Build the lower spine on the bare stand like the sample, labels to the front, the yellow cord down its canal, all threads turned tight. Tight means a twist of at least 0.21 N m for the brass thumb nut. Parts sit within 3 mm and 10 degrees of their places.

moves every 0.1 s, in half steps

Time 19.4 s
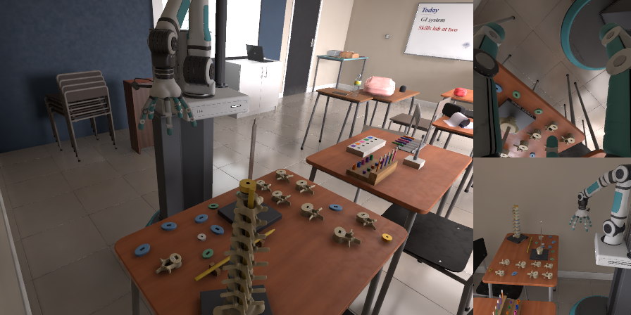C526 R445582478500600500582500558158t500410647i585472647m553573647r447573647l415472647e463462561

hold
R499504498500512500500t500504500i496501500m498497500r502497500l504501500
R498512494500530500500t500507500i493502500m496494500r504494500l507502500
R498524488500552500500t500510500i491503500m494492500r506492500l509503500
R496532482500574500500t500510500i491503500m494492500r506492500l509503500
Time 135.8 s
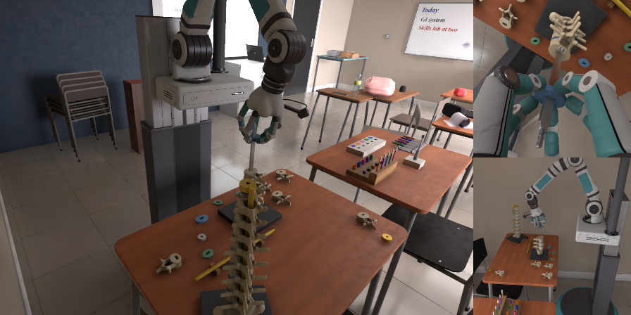C526 R517575434477594526407487464034t500475645i517494643m514521646r484520646l474493646e485446483

R506562492536500532500
R502570495527500523500
R499568498513500513500t500505498i501500500m494493496r505495496l509501496
R498564501t500506498i500501500r506494496l510501496
R498554501500500500500m494492496r506493495l511501495
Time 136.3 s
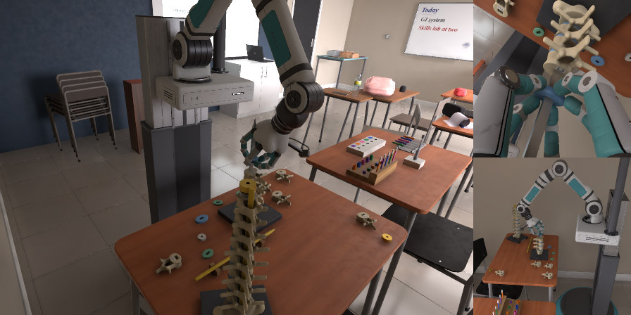C526 R518592433463584540410479461031t500476645i516494643m513520645r486518645l477493646e500463464

R498540501t500506498m494493497r505494496l510502496
R498522501t500503499i499500500m497497499r502497499l504501498
R498508501t500500499i500499500m500501500r500501500l499500500
Rt500499500i501499500
Rm501501500r499501500l499499500
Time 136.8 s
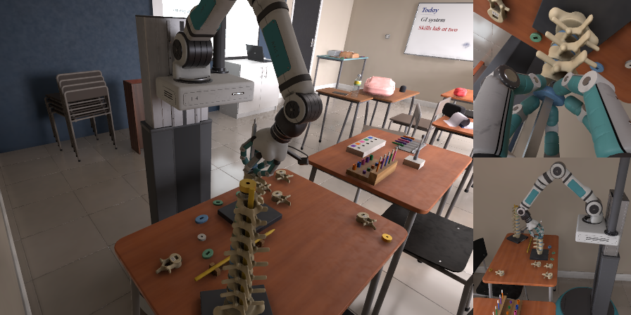C526 R518597433463584540410479461033t500475645i516494643m514521645r486519645l476493646e502467462

Rt500499500i502500500r499501500l499499500
Rt500498500i503499500m501502500r498502500l498499500
Rt500494500i508498501m504505500r496506500l494498500
Rt500491501i513496503m506507501r495508501l492497501
Ri513496503r495508501l493497501
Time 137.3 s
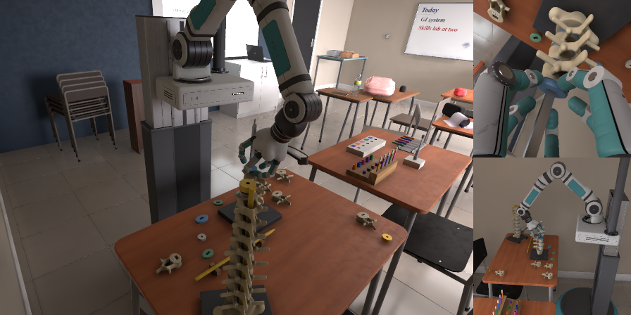C526 R518597433463584540410479461047t500467646i526491644m518526646r481525646l470491646e502467462

Rm504504501
Ri506498501l497499500
Rt500499500i506498502
Ri507498502
Ri507498502
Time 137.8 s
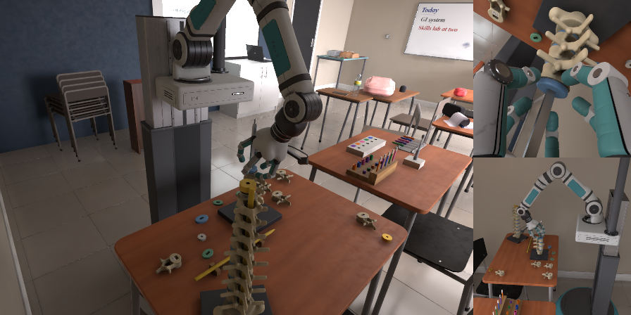C526 R518596433463584540410479461055t500465646i531490645m521529647r479529646l466489647e501467462

Ri508498502
hold
Ri508498503
Ri509498503
hold
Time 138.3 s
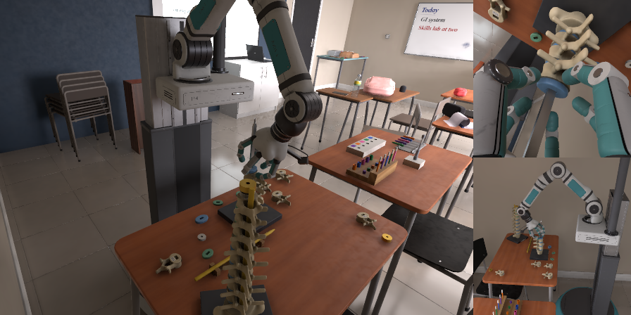C526 R518596433463584540410479461055t500465646i531490646m521529647r479529646l466489647e501466462

Ri510497503
hold
Ri511497503
hold
Ri512497503
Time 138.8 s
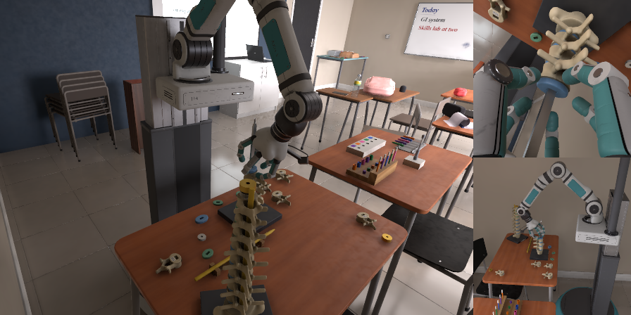C526 R518596433463584540410479461055t500465646i532490646m521529647r479529646l466489647e501466462

hold
Ri513497503
hold
Ri514496503
Ri514496504
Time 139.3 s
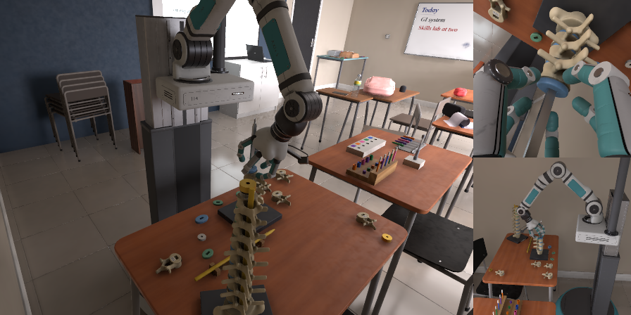C526 R518596434463584540410479461055t500465646i532489646m521529647r479529646l466489647e501466462

hold
Ri515496504
R497494499
R501476496499500498500
R514460480490500491500
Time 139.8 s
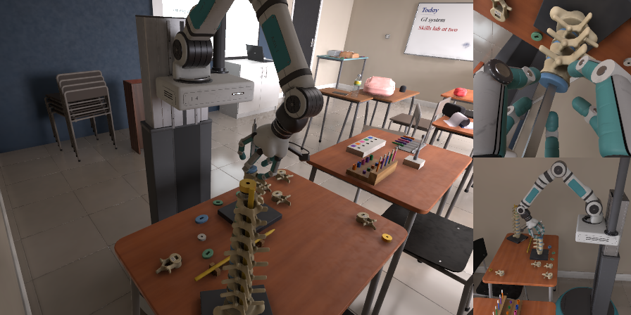C526 R519593432465585539410480462055t500465646i544486649m521529647r479529646l466489647e501465463

R538452457478500480500i503499500
R563456443473500476500t500496500i495501497m503503500r498503500l497499500
R588472442476502481500t500493500i496501497m505506500r496506500l493498500
R603486469483506487500i497501498
R606494514489506491500
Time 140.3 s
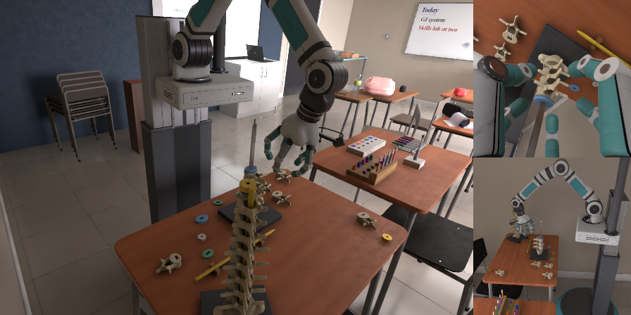C526 R541586421480595522406488467067t500458646i541487647m525534647r476534646l460487647e501462468

R597498560491506492500l498499500
R580498591491506492500
R564496607492506494500
R555496612494506494500
R553498613494506494500
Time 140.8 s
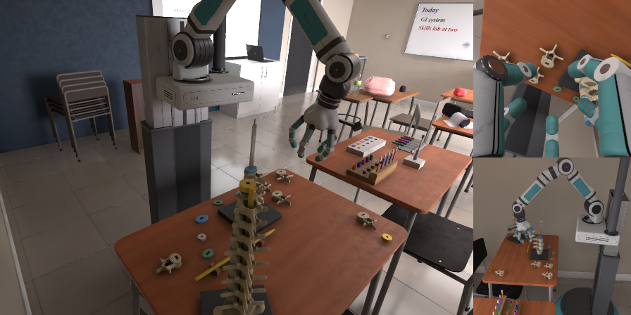C526 R561585447486598516404491473069t500458646i541487647m525535647r475534646l459487647e507458481

R551500612494506494500
R547506613496506495500
R539520614496506493500
R522542607494508494500
R495570590493508492500
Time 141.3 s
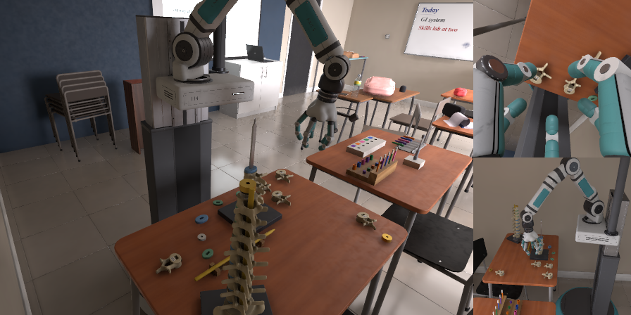C526 R572593476491599510402493480069t500458646i541487647m525535647r475534646l459487647e512455494

R471590571493506492500
R454602550496506493500
R448604533496506495500
R453602523496504495500
R463588517496504495500
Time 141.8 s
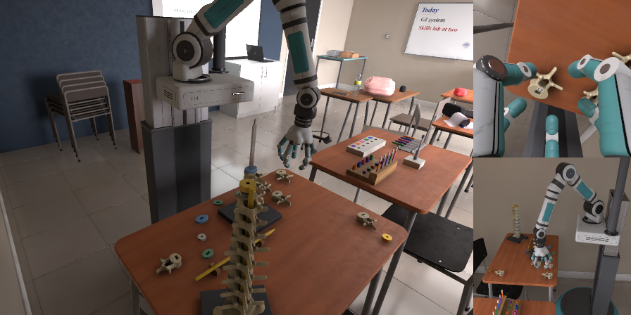C526 R561620487497600505401497484069t500458646i541487647m525535647r475534646l459487647e522463496

R478568510
R491542505
R496516501
hold
hold
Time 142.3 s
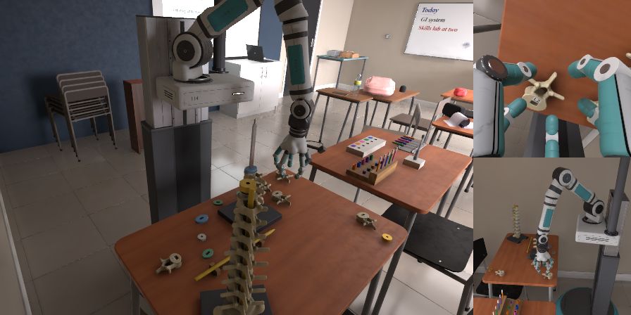C526 R559628488498600505401498485069t500458646i541487647m525535647r475534646l459487647e528469495

R498498501
R498506501
R498520501
R498532501
R498536501
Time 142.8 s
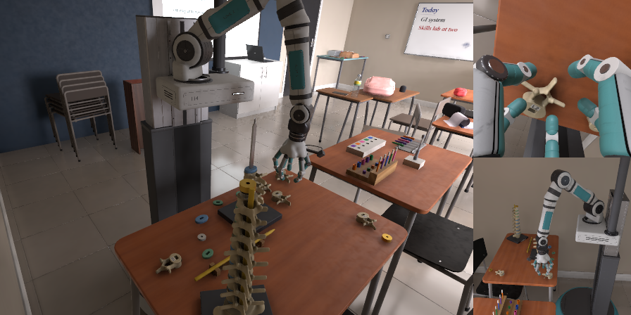C526 R559633488497600505401498485069t500458646i541487647m525535647r475534646l459487647e530473494

R496534501
R496530499
R497522499500498500500t500502501i496501500m498497500r502498500l503501500
R498512501505498502500t500506501i493502500m496495500r504495500l506502500
R497502503508500504500t500509500i490503500m494492500r506492500l509503500
